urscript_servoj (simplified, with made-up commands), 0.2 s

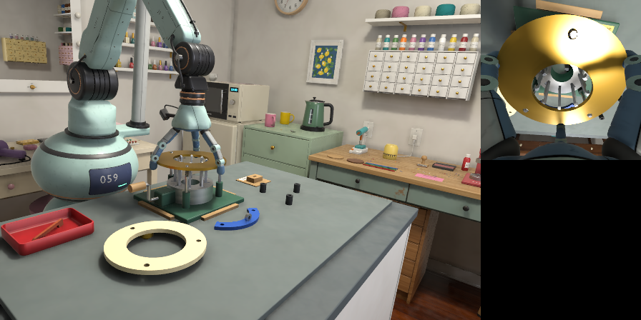R joints 0 22 111 0 41 -68, 452 -2 108, 1 0 -100, 39 92 0, 142, tips 0 -91 140, 80 46 139, -79 45 140. Torso joints 310. Base. Camera 1036 -553 334, -59 76 -25, 78 63 7
servoj([0.0047, 0.3846, 1.9425, 0.0011, 0.7177, -1.1789])
rq_move(0)
set_thumb([0.000, -0.091, 0.140])
set_index([0.080, 0.046, 0.139])
set_middle([-0.079, 0.045, 0.140])
set_torso([0.310])
set_base([0.000, 0.000, 0.0000])

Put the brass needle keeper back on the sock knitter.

servoj([0.0045, 0.4047, 1.9508, 0.0018, 0.6901, -1.1794])
set_thumb([0.002, -0.056, 0.149])
set_index([0.023, 0.015, 0.147])
set_middle([-0.025, 0.020, 0.148])
set_base([0.000, 0.000, 0.0001])
